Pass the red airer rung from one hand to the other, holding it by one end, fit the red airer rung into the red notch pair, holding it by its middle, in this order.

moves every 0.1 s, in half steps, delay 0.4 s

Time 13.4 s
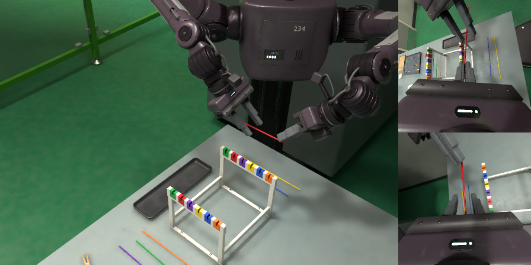C540 R538695487560575471432528432032e462626577 L552690473432571520567548557003e646640529

hold
hold
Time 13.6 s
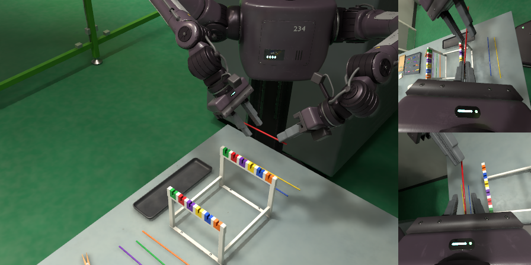C540 R538695487560575471432528432032e462626577 L552690473432571520567548557003e646640529

hold
L502498502500500500529
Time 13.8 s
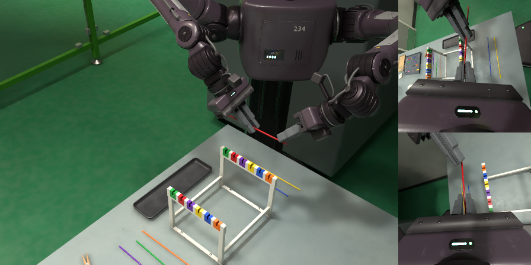C540 R538695487560575471432528432004e462626577 L552690473432571520567548557003e646640529

hold
hold
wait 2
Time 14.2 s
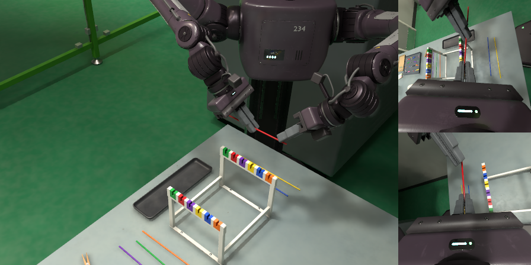C540 R538695487560575471433528432003e462626577 L552690473432571520567548557003e646640529

hold
L512492497
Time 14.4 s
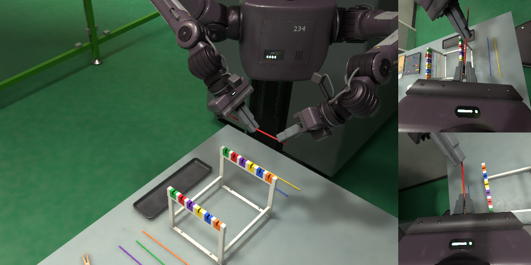C540 R538695487560575471432528432003e462626577 L552690473432571520567548557007e646640529

L531478486
R500498500500502498500 L551466476
